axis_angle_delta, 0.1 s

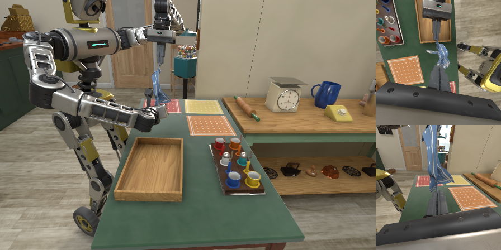R 443 -25 198, -36 92 -16, 88 39 28, 2. L 400 63 376, 3 -16 -99, -98 -19 0, 2. Base. Camera 909 -700 543, -38 80 -46, 89 45 4

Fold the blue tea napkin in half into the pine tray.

right position: 0.1 -0.6 0.0; rotation: -0.05 0.57 -0.82 1.2; gripper: 0.0
left position: 0.0 0.4 -0.2; rotation: -1.00 -0.09 0.00 1.4; gripper: 0.0
base: 0.0 0.0 0.0
